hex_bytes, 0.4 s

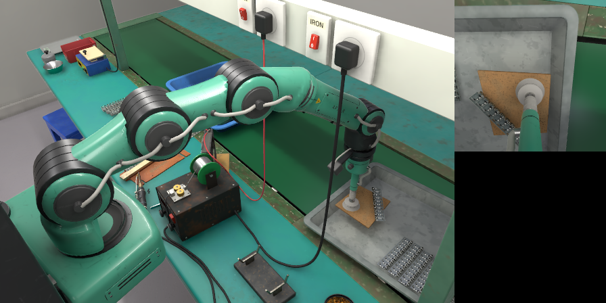R 254 755 697, 1 100 0, -70 1 71, 0. Camera 801, -6 62 78, 100 9 0

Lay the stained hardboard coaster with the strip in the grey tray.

5FA77184D85470975DFFF
